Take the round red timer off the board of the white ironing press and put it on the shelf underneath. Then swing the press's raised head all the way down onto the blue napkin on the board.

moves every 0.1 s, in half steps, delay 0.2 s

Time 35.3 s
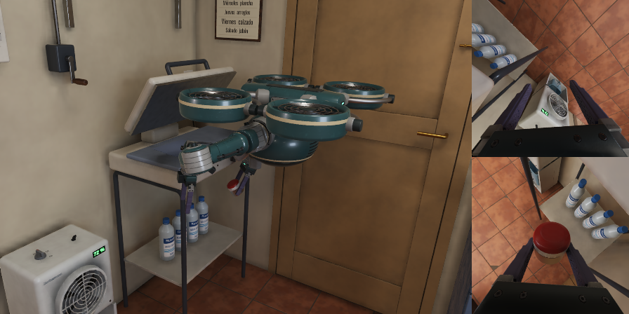C519 R506685651459590489474500596061e572626694 L458666575486598510530514406080e475598515

R500548500e500550500 L500548500e500550500
R500542500e498548500 L500544500e500548500
R500534500e498544502 L500536500e502546498
R500524502e498532502 L500524500e500532500
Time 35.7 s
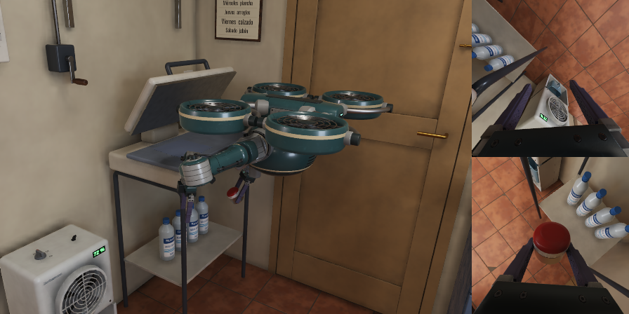C519 R506695651459590489474500596061e572636694 L458676575486598510530514406080e475608515

R500512502 L500514500e500514500
Le500504502
hold
hold
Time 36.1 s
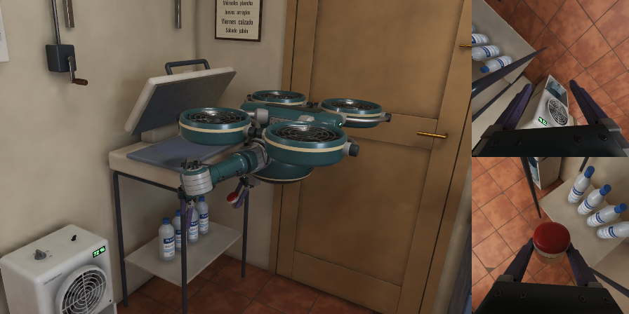C519 R506699651459590489474500596061e572640694 L458680575486598510530514406080e475612515

hold
R500502500
R500506500e498508498 L500506502e500506500
R500516500e498518498 L500516500e500516500
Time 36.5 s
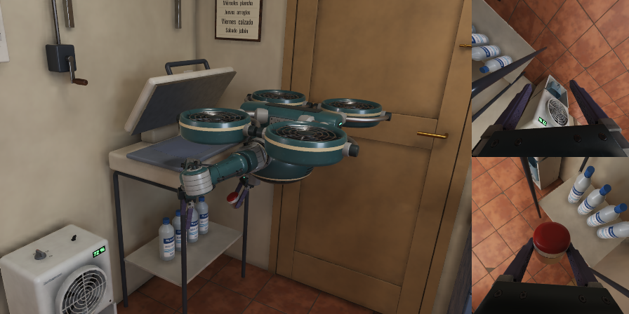C519 R506699651459590489474500596061e572640694 L458681575486598510530514406080e475612515

R500526500e498530498 L500528500e500528500
R500536500e498538500 L500538500e500538500
R500546500e500548500 L500548500e500548500
R500554500e500552498 L500556500e500554500
